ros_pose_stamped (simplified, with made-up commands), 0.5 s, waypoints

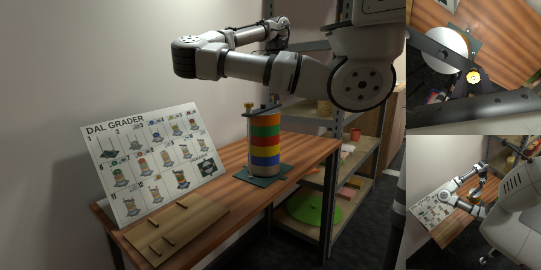R 504 -252 272, 1 0 -100, 59 -81 0, 27. Base. Camera 175 540 407, 63 -72 -30, -77 -63 -9
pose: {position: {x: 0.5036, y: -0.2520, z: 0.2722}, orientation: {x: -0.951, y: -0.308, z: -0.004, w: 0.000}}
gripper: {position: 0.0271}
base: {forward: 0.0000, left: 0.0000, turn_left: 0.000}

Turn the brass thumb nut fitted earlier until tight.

pose: {position: {x: 0.5010, y: -0.2519, z: 0.2722}, orientation: {x: -0.991, y: -0.136, z: 0.000, w: 0.002}}
gripper: {position: 0.0000}
